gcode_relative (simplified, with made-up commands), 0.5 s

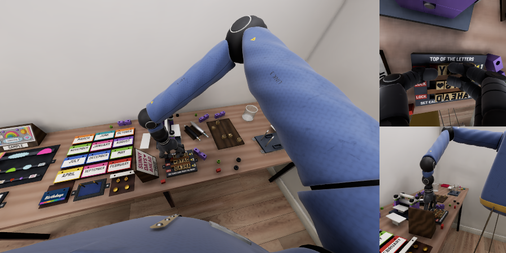R 504 179 39, 8 -19 -98, 38 -90 21, 18, tips 0 -21 158, 15 20 160, -15 19 160. Base. Camera 134 14 756, 66 12 -74, 18 -98 0

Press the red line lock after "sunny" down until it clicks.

G91 G1 X-0.3 Y0.1 Z-14.4 A0.0 B0.0 C0.0 S19.0
M100 (thumb) 0.0 -1.5 1.7
